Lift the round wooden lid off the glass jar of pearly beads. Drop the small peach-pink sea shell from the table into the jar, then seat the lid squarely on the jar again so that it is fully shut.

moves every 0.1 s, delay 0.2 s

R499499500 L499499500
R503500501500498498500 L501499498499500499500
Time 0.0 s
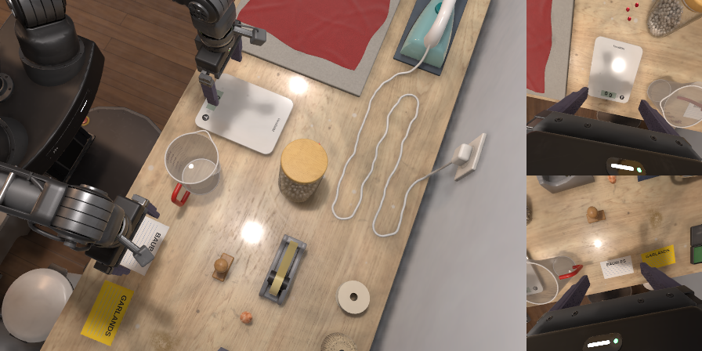C573 R440709280500600500459500409110e360635307 L481709370500600500459500409110e407635411

R510502503501496494500 L504498495498501497500
R517504504501493490500 L506497491497501494500
R523505505502491487500 L509496487496501492500
R527506506502490486500 L511496485496502492500
R528506506502489485500 L512496485496502492500
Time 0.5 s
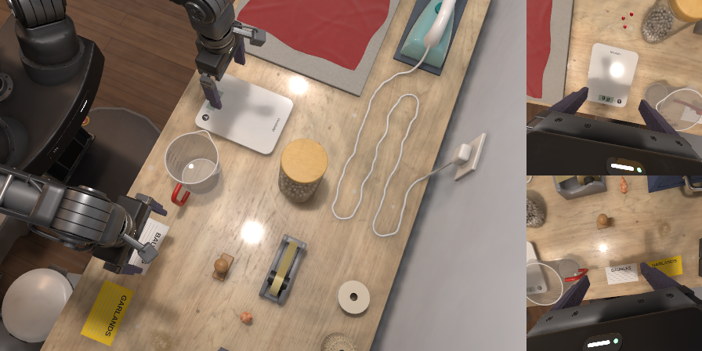C573 R447711281513599503469507405110e358635306 L484708366508600496457499409110e406634412

R528506508502489485500 L512496485495502492500
R528505508502489485500 L512495485495502491500
R530506510502489485500 L513494484496502491500
R530507510502489485500 L513494483496501492500
R530508511502489485500 L513495483495501492500
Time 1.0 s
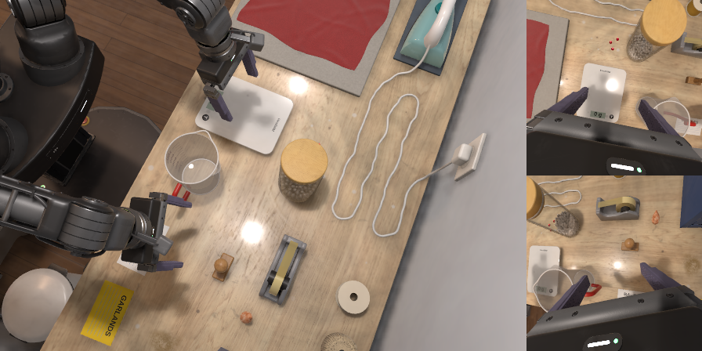C573 R464715285538592512493516402110e358636302 L491706357523597487454499411110e405633411

R530508512502490485500 L513494484495502491500
R530509514502490485500 L514493484495502491500
R530509514502489485500 L514493483495501492500
R530510515502488485500 L514494482496501492500
R530511517501488485500 L514494482496502492500
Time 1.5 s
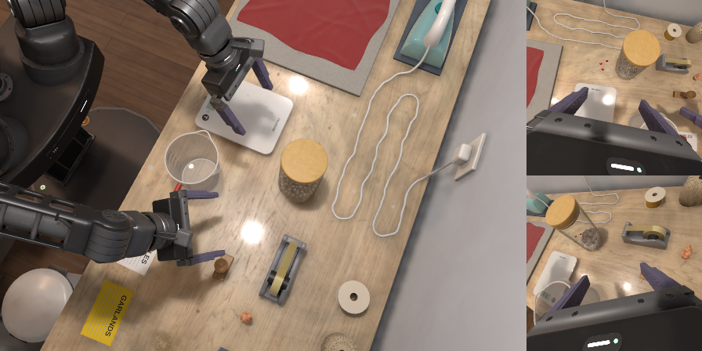C573 R481720292558578525518518403110e363642296 L499703347536590478451498413110e405634410

R529512518501489485500 L514493482495502491500
R529512519502489485500 L515492483495501491500
R528513520502489485500 L515492483496501492500
R527514520502489485500 L515492482496502492500
R526515521501488485500 L514492482495502491500
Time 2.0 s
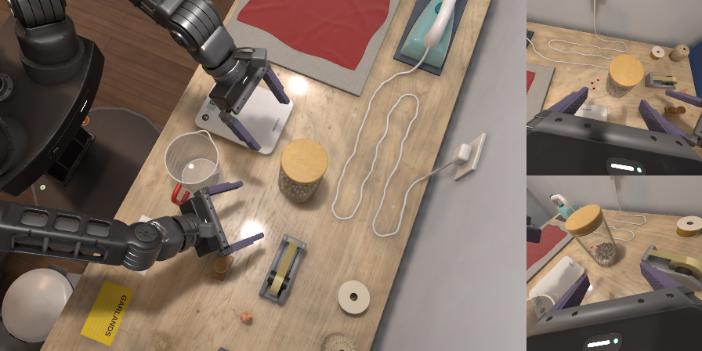C573 R498727301569560540542511410110e372656285 L508700337549582470449499414110e406635407

R525516522501488486500 L514491483495501491500
R521514519502490488500 L511493485496501493500
R515511514501493490500 L508495489497501495500
R507506509501496494500 L504496495498500497500
L501497499499500498500
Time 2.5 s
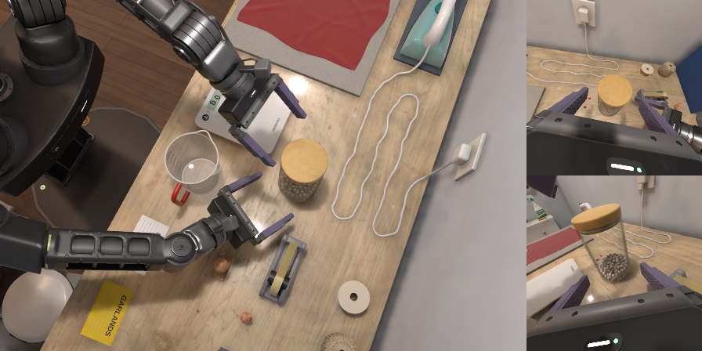C573 R510735311572543555560501420110e382677279 L515697328558572463446500416110e407636403

R499499502500500499500
hold
hold
hold
hold
R498498502 L498499501
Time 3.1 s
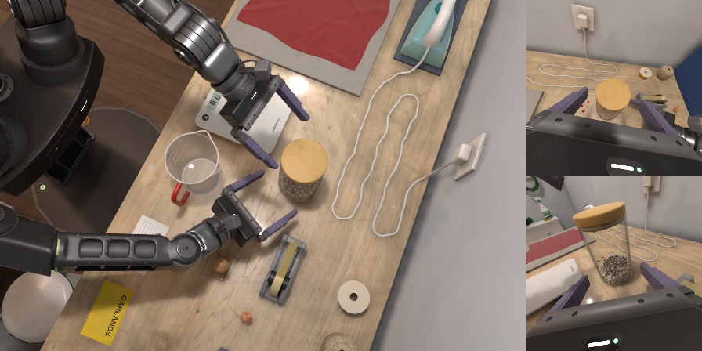C573 R511736312572541556561500421110e382679279 L516696327560571462446500416110e407636403

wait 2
L499499501
hold
R501499501 L500500500
R505500505 L503503498
R510502509 L506507496
R515504512 L509512495
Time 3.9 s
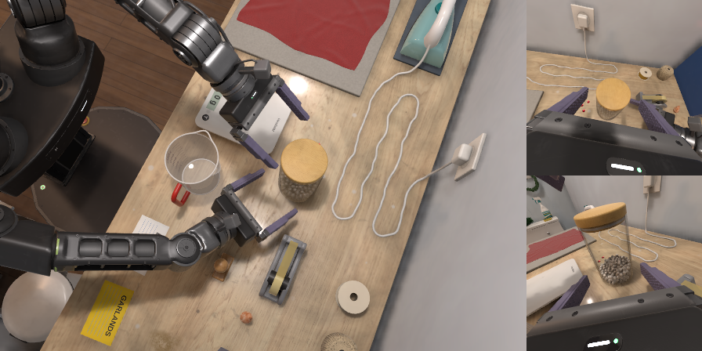C573 R512736313572541556561500421110e383680280 L516696327560571462446500416110e408637403

R517504514 L511514494
R516505514 L510513493
R515506513 L509513494
R515506513 L509513494
R514505513 L510513495
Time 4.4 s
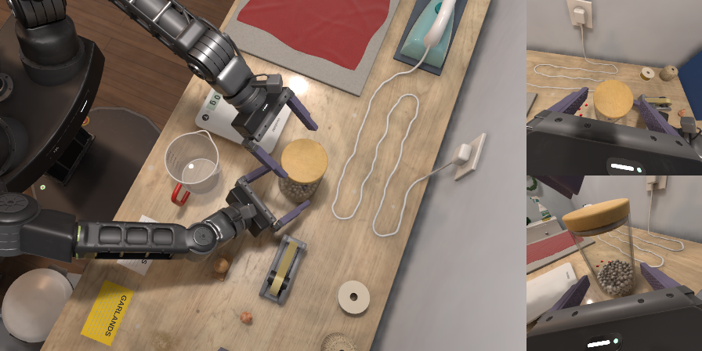C573 R520739319572541556561500421110e391686287 L522703323560571462446500416110e413642398

R511503510 L507510495
R507502506 L504506497
R503500504
hold
hold
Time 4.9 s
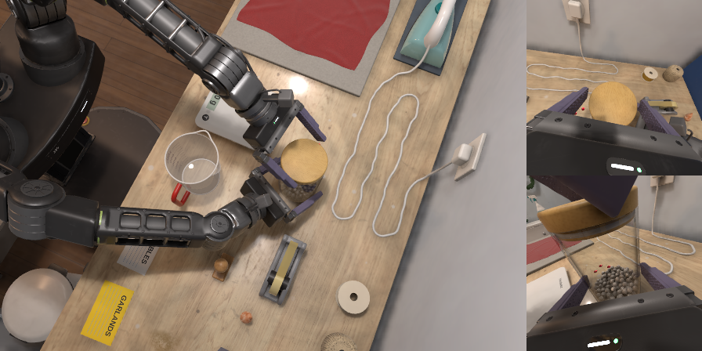C573 R527741324572541556561500421110e396691294 L526709321560571462446500416110e417646395

R498499500
R498499500500500500460 L499499501500500500460
R499499500500500500460 L499499501500500500460
R499499501500500500460 L499499500500500500460
L499499500500500500460
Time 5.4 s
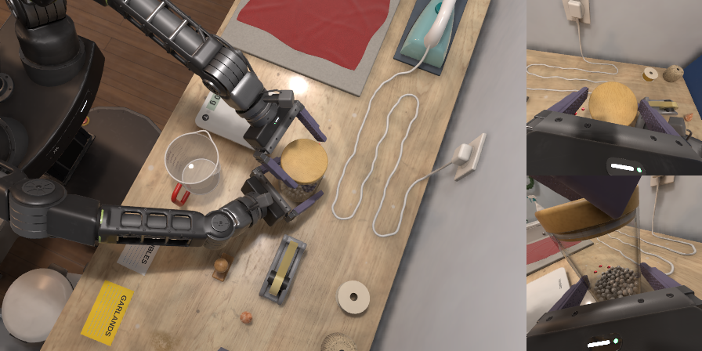C573 R527741324572541556561500421110e396691294 L526709321560571462446500416104e417646395

R498499501500500500460 L499500501500500500490
R499499500500500500490 L499500501500500500490
R499499500500500500490 L499500501500500500490
R499499500500500500490
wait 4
R499500500 L499496501
L499492501
R499501500 L499488501
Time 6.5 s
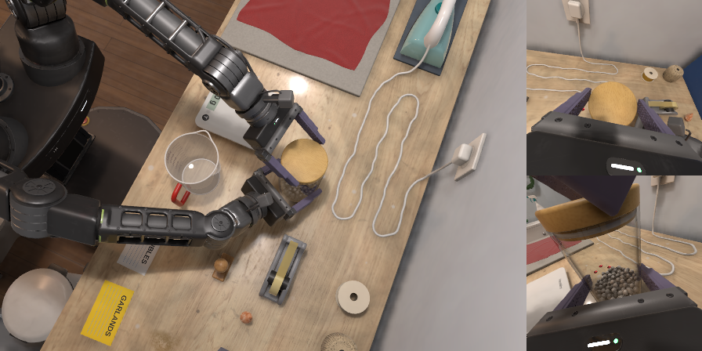C573 R527741324572541556561500421099e396691294 L526709321560571462446500416098e417646395

L499483501
L498486500
L499486499
L499487500
L499489500
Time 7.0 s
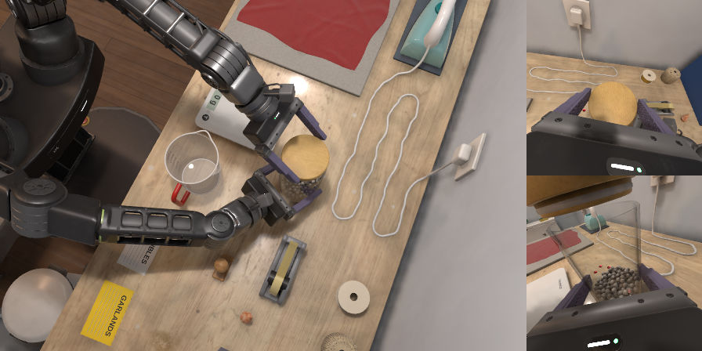C573 R527741324572541556561500421099e396691294 L526703321559571462446500416098e416645395

hold
hold
L499499500
hold
R498501500500500500511
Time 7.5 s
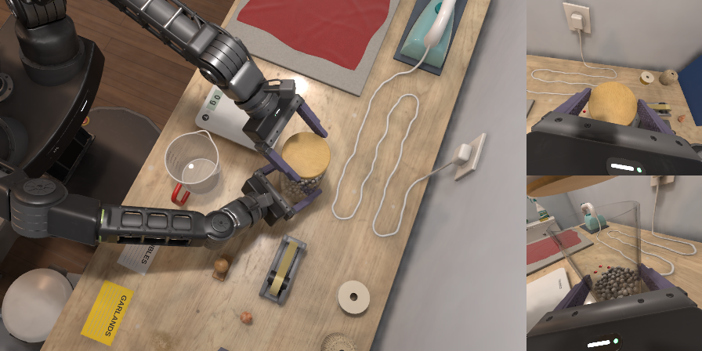C573 R527741324572541556561500421099e396692294 L526700321560571462446500416098e416645396

hold
hold
hold
hold
R499498501
R498497500 L499498503
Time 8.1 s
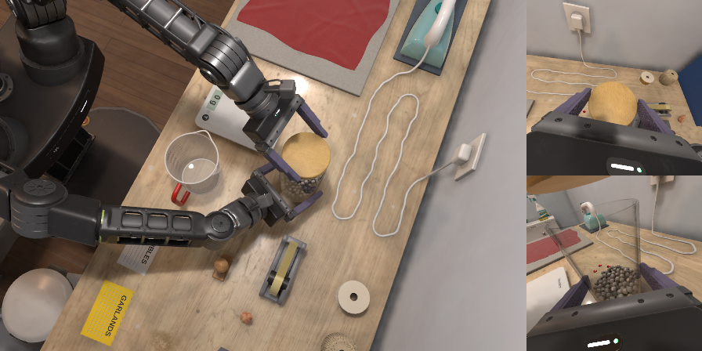C573 R527742324572541556561500421110e396692294 L526700321559571462446500416098e416645396

R490495495 L503499511
R482492487 L508499520
R474489480 L511498529
R468487476500501500500 L514498536
R468485474499503501500e472471478 L516498539
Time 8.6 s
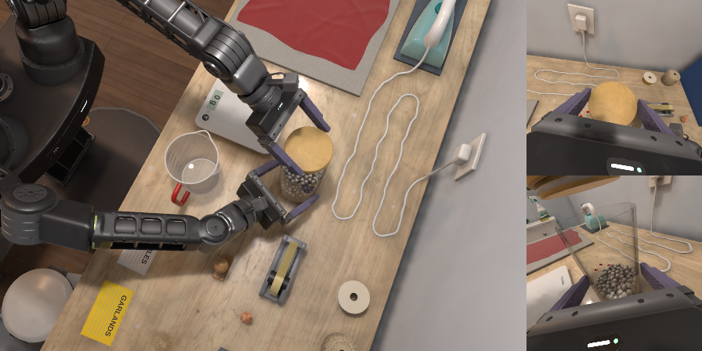C573 R522740320572541556561500421110e390685286 L529700327559571462446500416098e417644400

R470484472499506503500 L516498539
R475484469500511505500 L516498539
R479485467500514506500 L515497537
R483488468499516507500 L512498529
R486490469499516507500 L508499520
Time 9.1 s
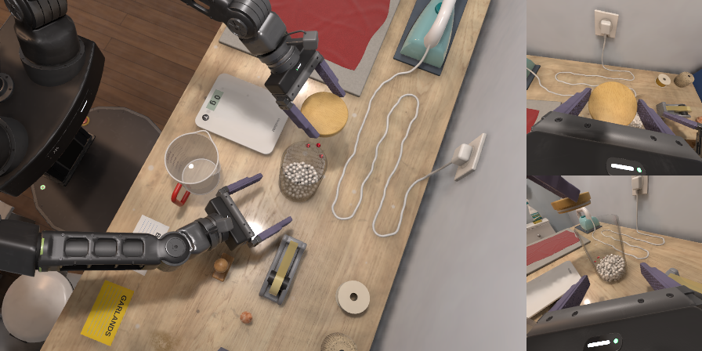C573 R506732304577545545550502413110e373668277 L538700348559571462446500416098e421645411

R488492470499516507500 L503499511
R489495470499516508500
R489496470499516508500
R490498470499517508500 L499499500
R491500470499517508500
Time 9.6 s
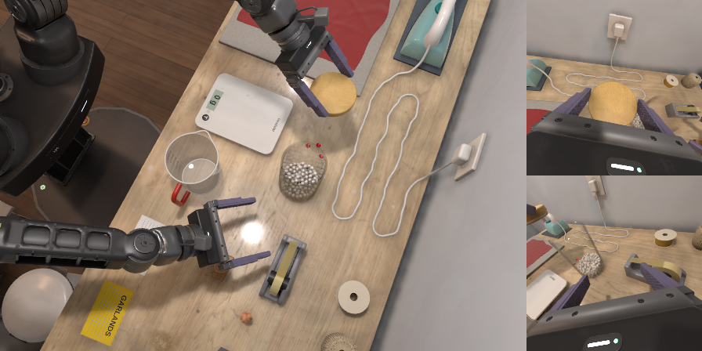C573 R499728287580556520520506402110e368653285 L541699355559571462446500416098e422646414

R491501469499516507500
R490503468499516507500
R489505468499517508500
R487507468499517508500
R486509468499516508500
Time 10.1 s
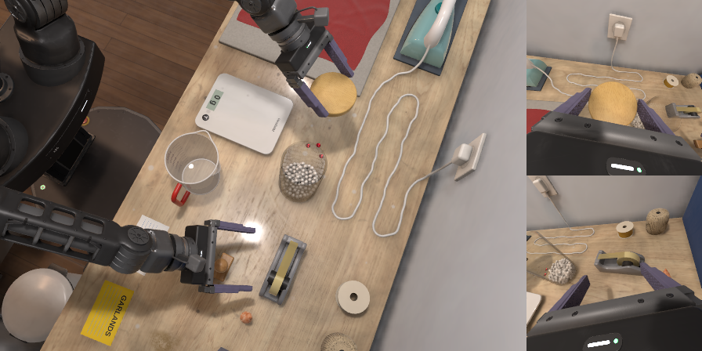C573 R494729269574567495488506401110e372646300 L541699355560571462446500416098e422646413

R484511465500516508500
R483513466500516508500
R485511472499513507500
R489508481499509505500
R493504490
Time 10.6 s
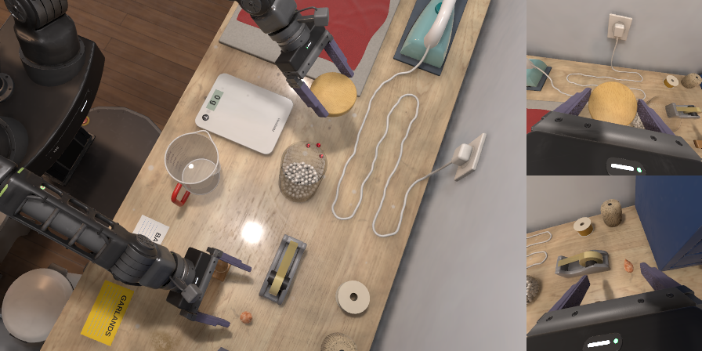C573 R486734251558577475458502409110e381648310 L541699355559571462446500416098e422646413

R497501497
hold
hold
R499500501500500500460
R499499501500500500460
R499499500500500500460
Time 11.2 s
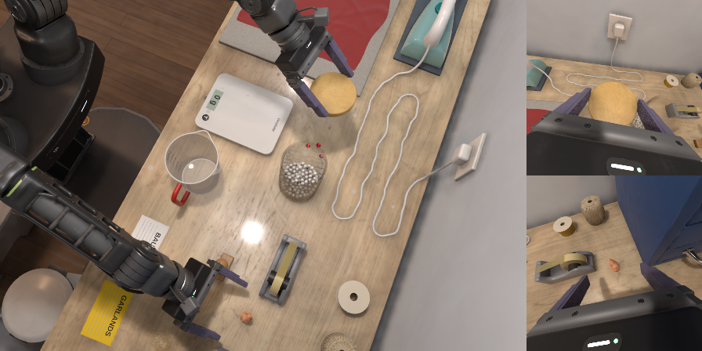C573 R484736247554579471453500412110e382650311 L541699355559571462446500416098e422646413

R499499500
R499499500500500500460
R499499501500500500461
hold
hold
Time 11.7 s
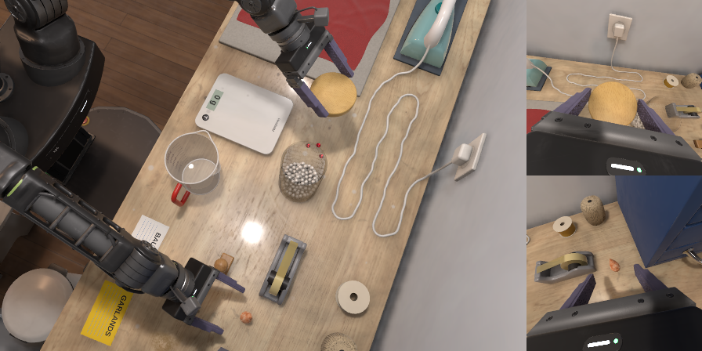C573 R484736247554579471453500412075e382650311 L541699355559571462446500416098e422646413

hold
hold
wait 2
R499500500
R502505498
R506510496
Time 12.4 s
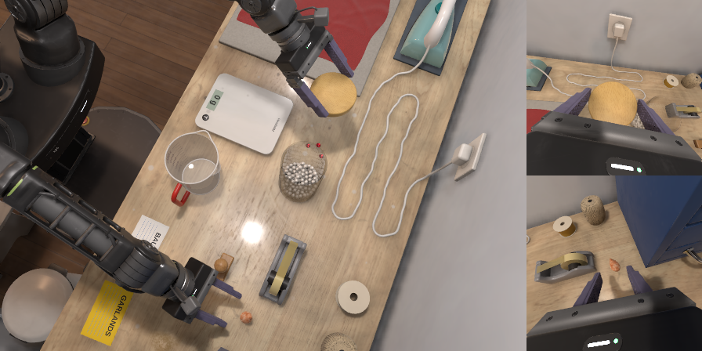C573 R484736247554579471453500412054e382650311 L541699355559571462446500416098e422646413

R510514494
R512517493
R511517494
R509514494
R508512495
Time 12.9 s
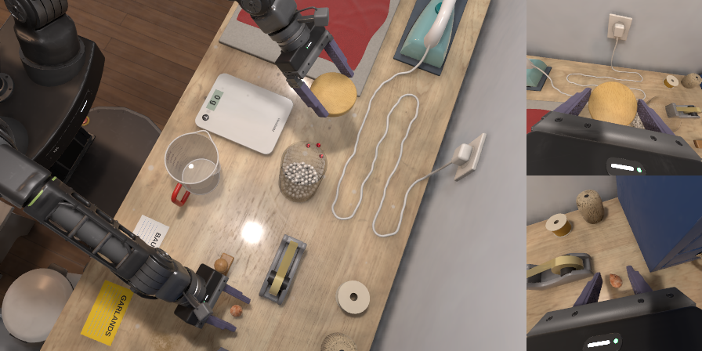C573 R490745244554579471453500412054e388658307 L541699355560571462446500416098e422646413

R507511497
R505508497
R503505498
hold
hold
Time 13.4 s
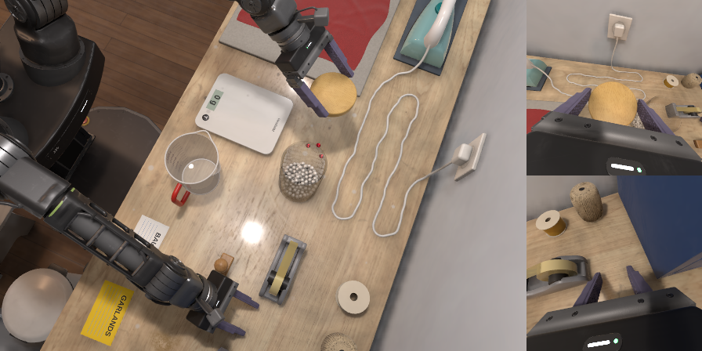C573 R494750241554579471453500412054e392664305 L541699355559571462446500416098e422646414

hold
R490491501501504501500e501495510
R480482501503509502500
R475475503504512504500
R472474504505514505500
R474477506505515505500
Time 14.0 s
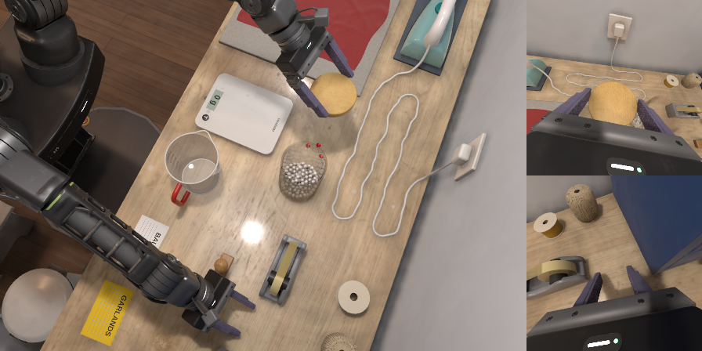C573 R488746242550581469445502416054e390659311 L541699355559571462446500416098e422646414

R478480507505515505500
R483484509505515506500
R487488511505516506500
R492493512506515505500
R495496513506515505500
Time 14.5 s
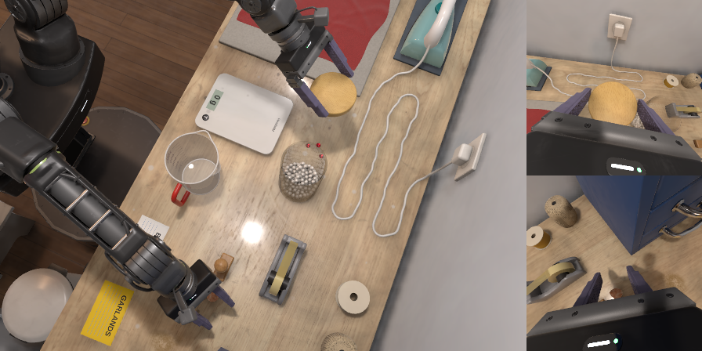C573 R477735246533588466424503435054e390656321 L541699355559571462446500416098e422646413

R495499511506515505500
R496500511507515504500
R495500510507515504500
R494500509506514504500
R494500506505511503500
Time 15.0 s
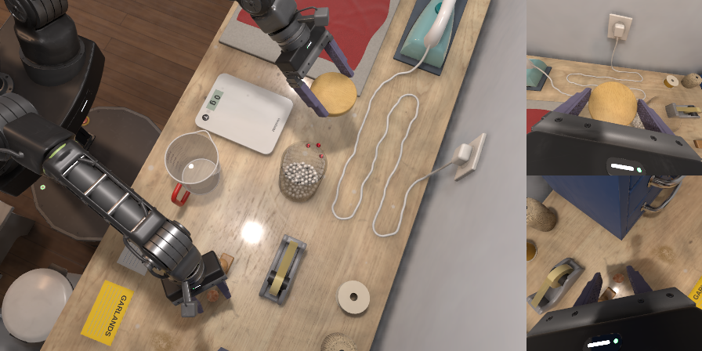C573 R475734253515594470408502460054e395663320 L541699355560571462446500416098e422646413

R495499504504507502500
R497499502502503501500
hold
R498499500500500500500
hold
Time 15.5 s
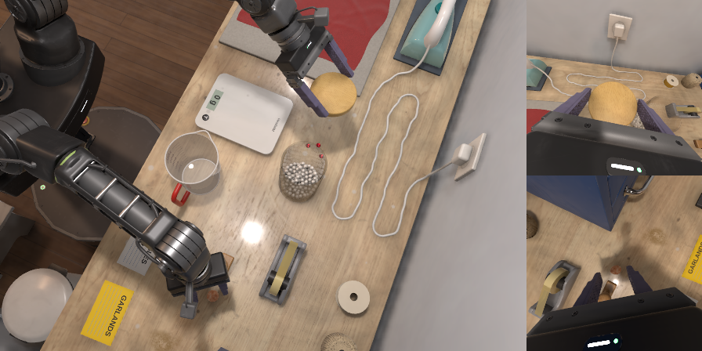C573 R473734255507597475403500475054e397667317 L541699355559571462446500416098e422646414

hold
hold
hold
R499499499
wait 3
R499506500
R499513499
R499519498
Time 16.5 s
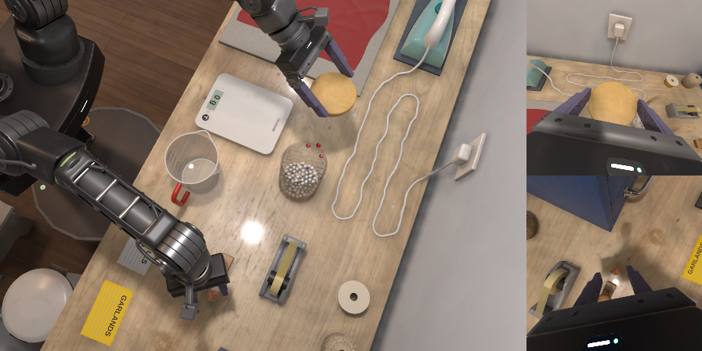C573 R473734255507597475403500474054e397667317 L541699355559571462446500416098e422646413

R499522498
R499522498
R498519499
R499516499
R499514499
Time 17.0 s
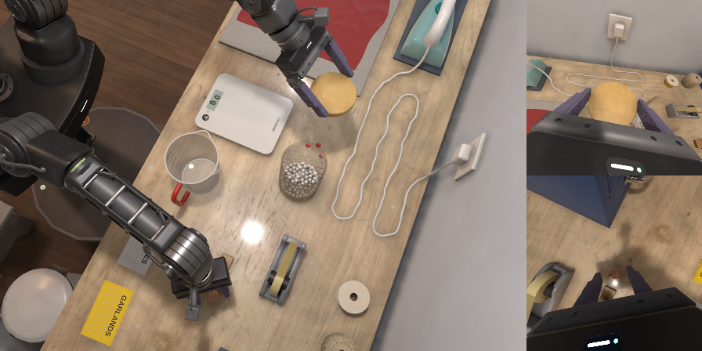C573 R473745254506597475403500474054e398671317 L541699355559571462446500416098e422646413

R499510499
R499506500
hold
R499500501
hold
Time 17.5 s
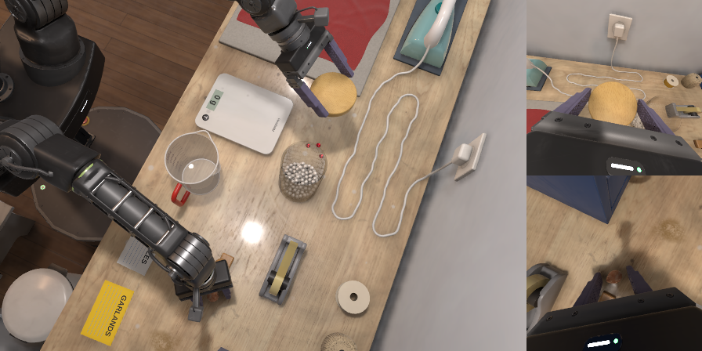C573 R473752253506597475403500474054e399672317 L541699355559571462446500416098e422646414

hold
R499499500500500500460
R499499500500500500460
R498499500500500500460
hold
R499499500500500500460
R499499500500500500462
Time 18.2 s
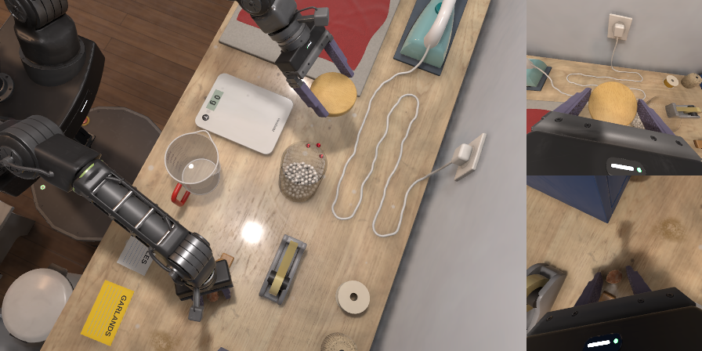C573 R473752253506597475403500474043e399672317 L541699355559571462446500416098e422646414

hold
hold
hold
hold
R499492500e501502501
R500483501
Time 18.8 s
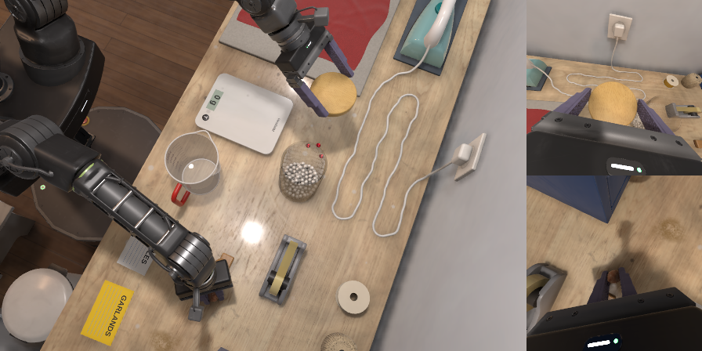C573 R473751253506597475403500474022e399673317 L541699355559571462446500416098e422646413

R504475503499498498500
R510471505498497497500
R521468509497494495500
R530468514495490493500
R532468520494488492500
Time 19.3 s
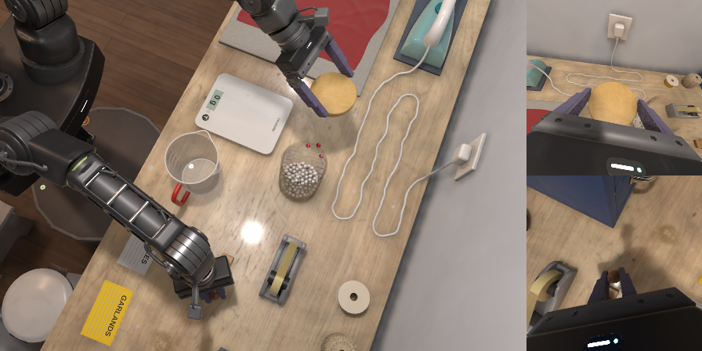C573 R477740255510596473404502471022e398670318 L541699355560571462446500416098e422645414

R531469525493488492500
R529471529493488493500
R527473532493487493500
R524475535493487493500
R522477537494487493500
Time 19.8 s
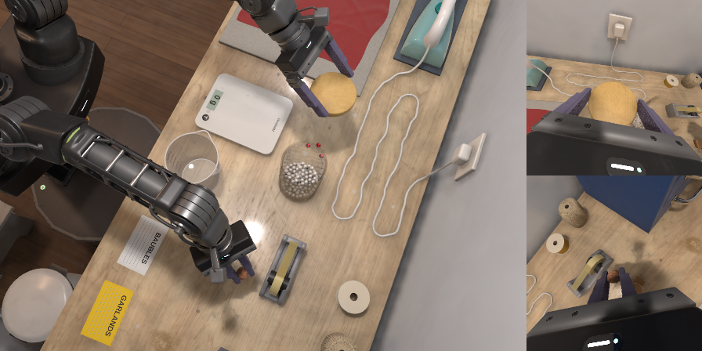C573 R495723268530589467414510449022e397665326 L541699355559571462446500416098e422645413

R521478540494487494500e495494523
R520481541493487494500
R519484542493487495500
R519484543493487496500
R519485543493487496500
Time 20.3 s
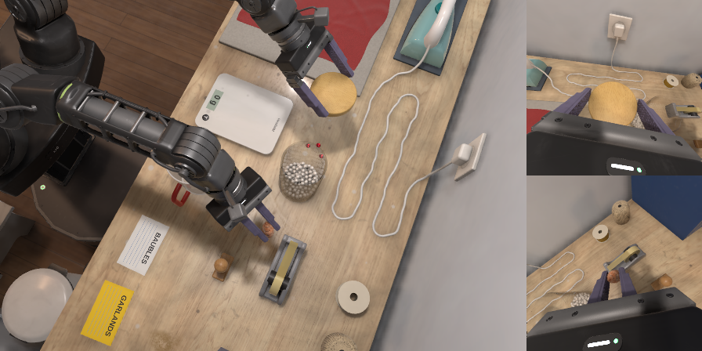C573 R508712290549580466431511428022e393660339 L541699355559571462446500416098e422645413

R520487543493486496500
R521489543493486496500
R521490541493487497500
R517492532495490498500
R511495521497493498500
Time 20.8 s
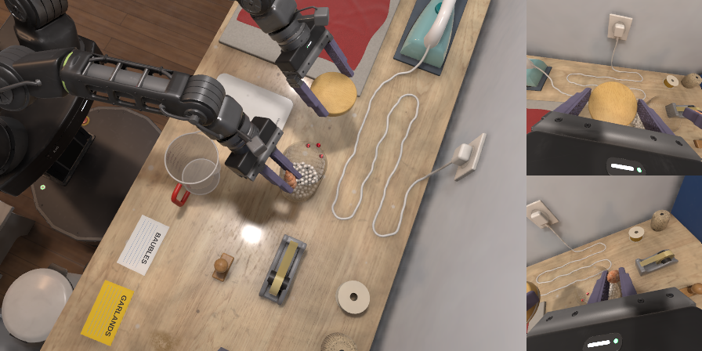C573 R520705314562572469453503412022e394664346 L541699355559571462446500416098e422645413

R505497510
R500498503499499499500
hold
R498499499
R499501499
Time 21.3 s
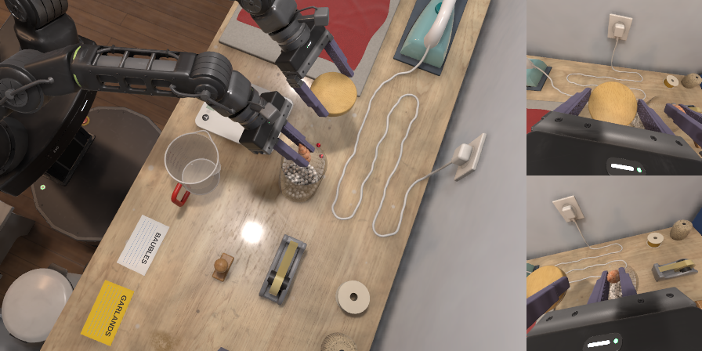C573 R525704322566569471461500408022e395666346 L541699355559571462446500416098e422645413

R500512498
R502524497
R503529496
R503527496
R501516498
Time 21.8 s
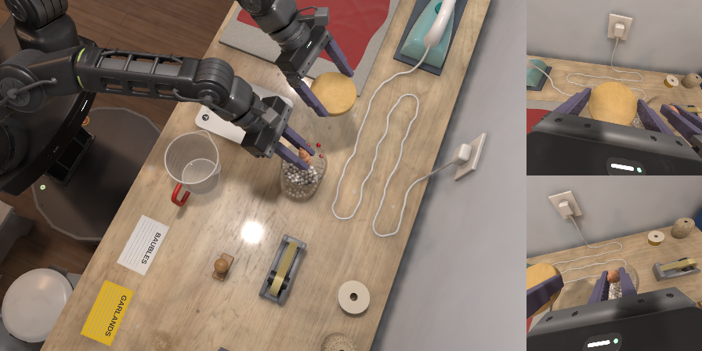C573 R526711321566569471460500408022e397669347 L541699355559571462446500416098e422646413

hold
hold
hold
hold
hold
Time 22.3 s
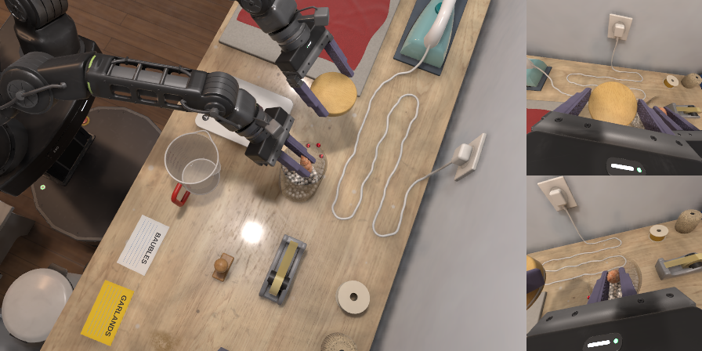C573 R527717321566569471460500408022e397670347 L541699355559571462446500416098e422645413

hold
R498498498
hold
R498499499
hold
R498499500
R498499500500500500518
hold
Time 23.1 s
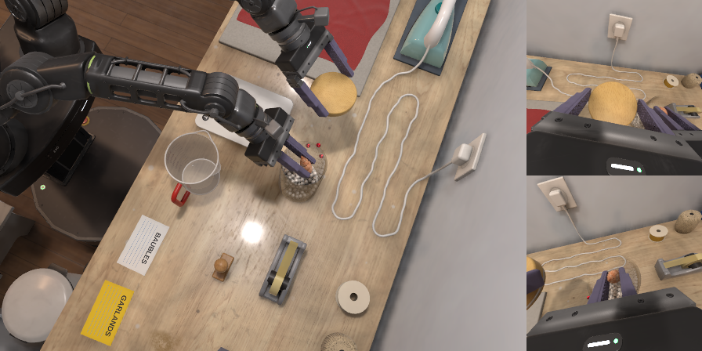C573 R527717320566569471460500408022e397670347 L541699355559571462446500416098e422645413

R498499499
hold
hold
hold
hold
hold
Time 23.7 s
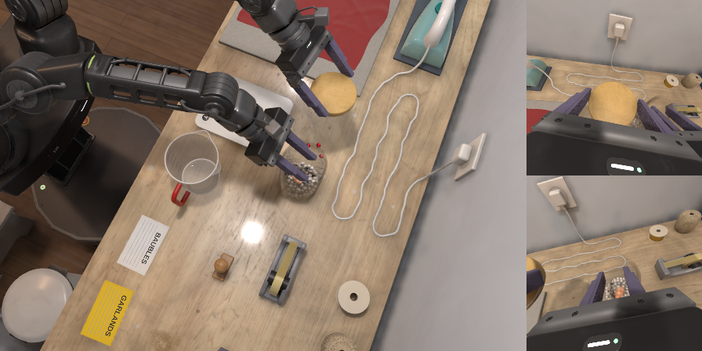C573 R527717320566569471460500408040e397670347 L541699355559571462446500416098e422645413

R496493501
R491482502
R485473500e490484506 L496499495
R480469496e485478506 L492499485
R476476484e483473502 L488500475
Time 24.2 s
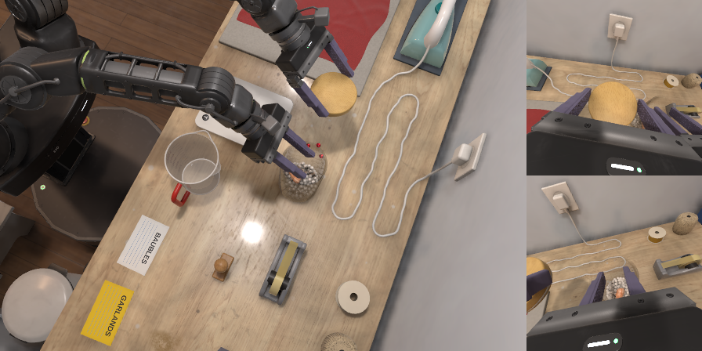C573 R524710321566569471460500408040e394665349 L541700355559571462446500416098e422646413

R473487468e482471496 L484500467
R472497459 L483501463
R471500455 L483501463
R471500455 L483502466
R471500455 L484503469
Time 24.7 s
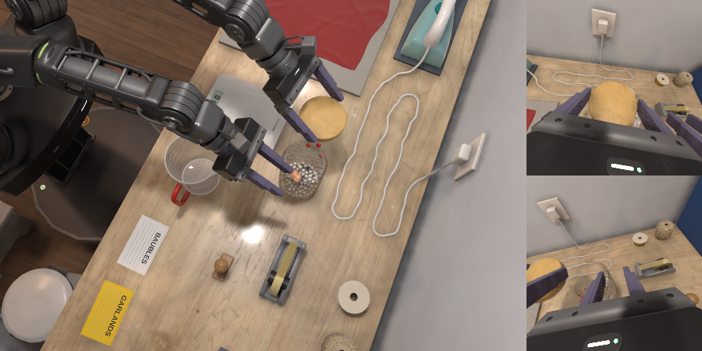C573 R510704304566569471461500408040e383649346 L534700337559571462446500416098e419644405

R475500461 L486503472
R481500471 L488504475
R488500483 L491505481
R494499493 L494503488
L495501493
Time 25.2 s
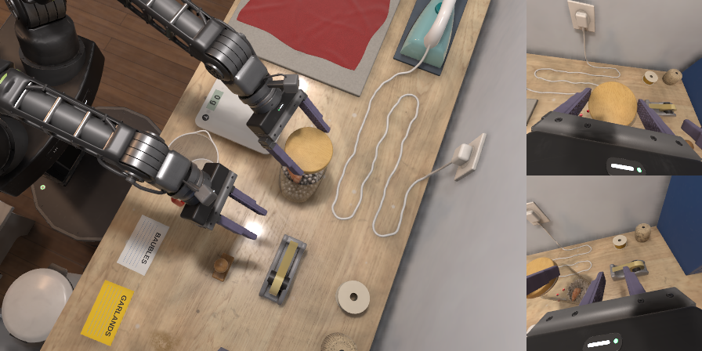C573 R498704286566569472461500408040e376641336 L527703323560571462446500416098e417645397

L497500498
hold
hold
hold
R499499500
